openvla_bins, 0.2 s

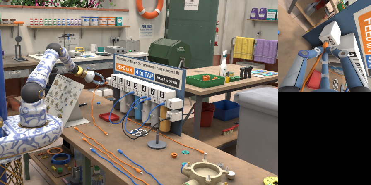R -274 -76 2259, 77 36 52, 62 -23 -75, 6, tips 0 -11 147, 9 5 147, -9 6 146. Base. Camera 741, 4 -96 -26

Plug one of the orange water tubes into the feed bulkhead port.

129 128 129 128 117 126 50 128 124 127 130 129 128 125 129 128 128 128 128
